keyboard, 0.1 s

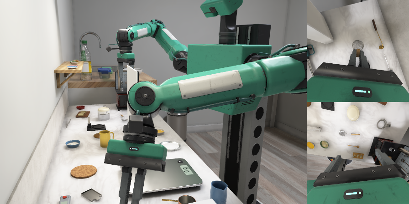R -145 182 1374, 0 100 0, -56 0 83, 110. L -43 302 417, -13 87 -48, -97 0 25, 11. Base. Camera 405, 0 23 97, 100 -1 0

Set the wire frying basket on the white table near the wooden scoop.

L> d6 r11 w21 e4 x3
